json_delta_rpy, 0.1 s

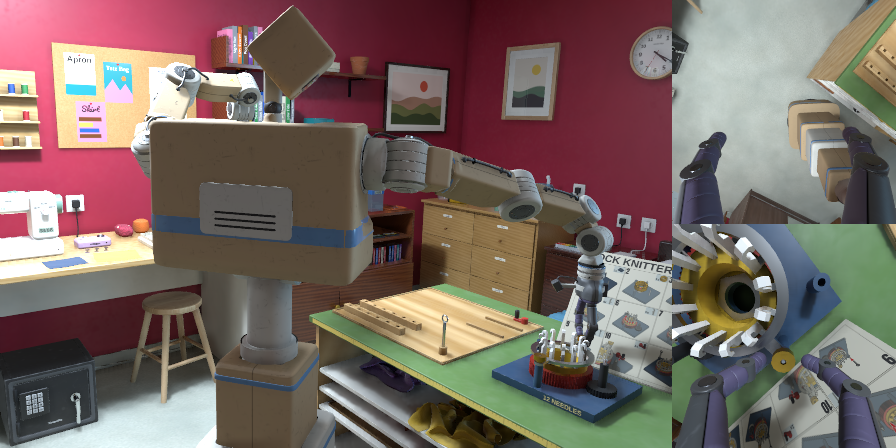R 312 -689 879, 1 0 -100, 99 15 1, 39, tips 0 -28 146, 0 27 146. L 454 279 1163, 0 0 -100, 0 -100 0, 126, tips 0 75 146, 0 -74 147. Base. Camera -1069 -448 1380, 95 26 -19, 27 -96 2

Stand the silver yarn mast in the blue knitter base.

{"right": {"position": {"x": 0.2, "y": 0.0, "z": 6.3}, "grip": 0.30}}
